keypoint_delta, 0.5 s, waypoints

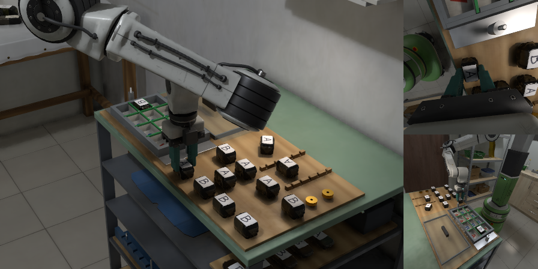R -38 824 1225, 0 100 0, 87 0 49, 36. Base. Camera 871, 0 52 86, 100 -1 0

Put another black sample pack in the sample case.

R498463507503500506498500495
